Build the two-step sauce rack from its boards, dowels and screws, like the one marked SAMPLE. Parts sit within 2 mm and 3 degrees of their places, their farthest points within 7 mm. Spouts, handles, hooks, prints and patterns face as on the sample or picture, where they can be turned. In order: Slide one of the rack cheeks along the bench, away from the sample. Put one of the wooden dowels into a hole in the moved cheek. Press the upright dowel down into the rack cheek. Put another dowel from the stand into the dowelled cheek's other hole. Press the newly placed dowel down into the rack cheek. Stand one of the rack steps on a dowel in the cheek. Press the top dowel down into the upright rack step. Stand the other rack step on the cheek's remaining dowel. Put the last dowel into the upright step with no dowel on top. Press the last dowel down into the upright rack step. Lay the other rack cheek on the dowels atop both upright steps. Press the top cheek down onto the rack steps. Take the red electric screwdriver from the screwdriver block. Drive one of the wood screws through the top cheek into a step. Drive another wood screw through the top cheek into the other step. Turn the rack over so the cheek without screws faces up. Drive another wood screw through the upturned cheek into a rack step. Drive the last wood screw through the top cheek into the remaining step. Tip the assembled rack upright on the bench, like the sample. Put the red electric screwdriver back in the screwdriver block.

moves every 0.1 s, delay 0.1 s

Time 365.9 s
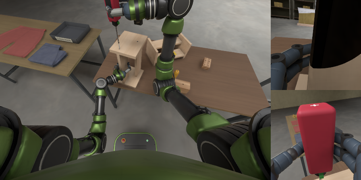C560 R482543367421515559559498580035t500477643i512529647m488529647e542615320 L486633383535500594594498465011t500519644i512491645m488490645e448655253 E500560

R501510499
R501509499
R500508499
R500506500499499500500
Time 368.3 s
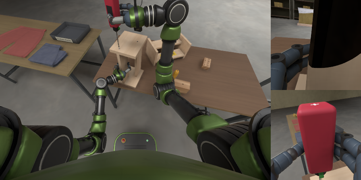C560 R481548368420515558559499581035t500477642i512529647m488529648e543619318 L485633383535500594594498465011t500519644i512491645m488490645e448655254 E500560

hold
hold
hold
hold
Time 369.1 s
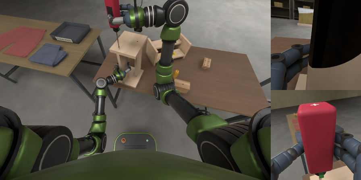C560 R481549368420516558558499581035t500477642i512529647m488529648e543620318 L485633383535500594594498465011t500519644i512491645m488490645e448655254 E500560

R500509501
hold
R500509501
R500509502
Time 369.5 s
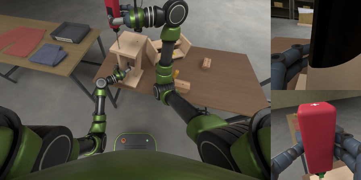C560 R481549368420516558558499581035t500477642i512529647m488529648e543620318 L485633383535500594594498465011t500519644i512491645m488490645e448655254 E500560

R500509502
R500509502
R500510502
hold
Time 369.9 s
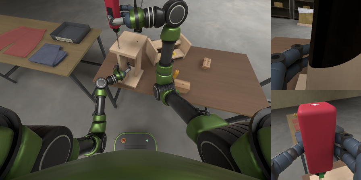C560 R481550368420515558558499581035t500477642i512529647m488529648e543620317 L485633383535500594594498465011t500519644i512491645m488490645e448655254 E500560

R500510501
R500510501
R500510502
R500511502
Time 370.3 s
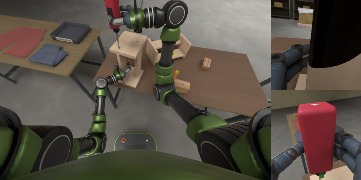C560 R481550368420515558558499581035t500477642i512529647m488529648e543620317 L485633383535500594594498465011t500519644i512491645m488490645e448655254 E500560

hold
R500511502
R500511502
R500511502
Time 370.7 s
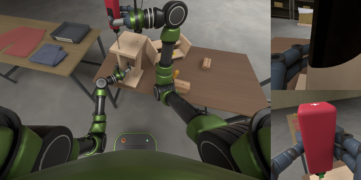C560 R481550368420515558558499581035t500477642i512529647m488529648e543621317 L485633383535500594594498465011t500519644i512491645m488490645e448655254 E500560

R500511502
R500512502
hold
R500512502
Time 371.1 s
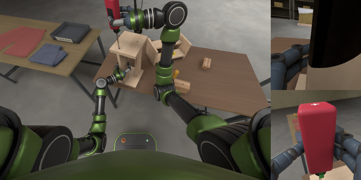C560 R481551368420515558558499581035t500477642i512529647m488529648e543621317 L485633383535500594594498465011t500519644i512491645m488490645e448655254 E500560

hold
R500512502
hold
R500512503
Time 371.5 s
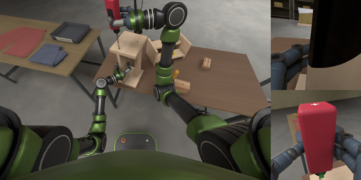C560 R481551368420515558558499581035t500477642i512529647m488529648e544621317 L485633384535500594594498465011t500519644i512491645m488490645e448655254 E500560

R500513503
hold
hold
R500513502
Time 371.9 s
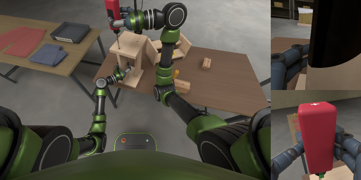C560 R481551368420515557558499581035t500477642i512529647m488529648e544621317 L485633384535500594594498465011t500519644i512491645m488490645e448655254 E500560

hold
R499513503
R499513503
R499514503
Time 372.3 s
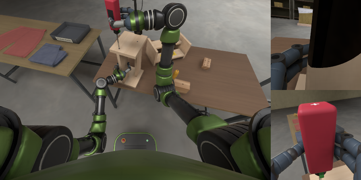C560 R481552368419515557558498582035t500477642i512529647m488529648e544622316 L485633384535500594594498465011t500519644i512491645m488490645e448655254 E500560

R500514503497502498500
hold
R500514503
hold
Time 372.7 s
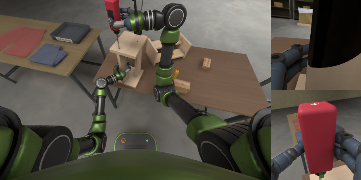C560 R481552368419515557558499582035t500477642i512529647m488529648e544622316 L485633384535500594594498465011t500519644i512491645m488490645e448655254 E500560

R499514503
R500514503
R500514503
R500514503
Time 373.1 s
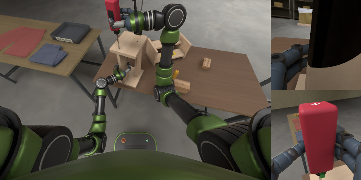C560 R481552368419515557558499582035t500478642i512530648m488530648e544622316 L485633384535500594594498465011t500519644i512491645m488490645e448655255 E500560

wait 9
R500512502
R500509502498502498500
R500502500499502499500
R501493499
